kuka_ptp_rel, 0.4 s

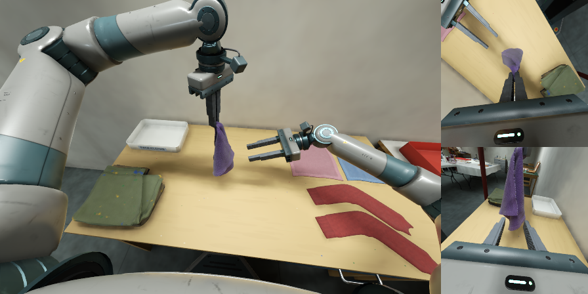R joints 53 53 -64 111 -54 48 -65, 522 -82 1016, -6 93 -36, 100 7 0, 51. L joints 103 25 -80 109 106 -100 -35, 514 61 1168, 0 0 -100, -84 54 0, 4. Torso joints 750. Base. Head 5 48. Camera 135 6 1473, 66 6 -75, 9 -100 0

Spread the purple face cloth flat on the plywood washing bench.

R: PTP_REL {A1 -0.15, A2 -0.31, A3 0.14, A4 -0.50, A5 0.61, A6 0.20, A7 -0.60}
L: GRIP(1.1)
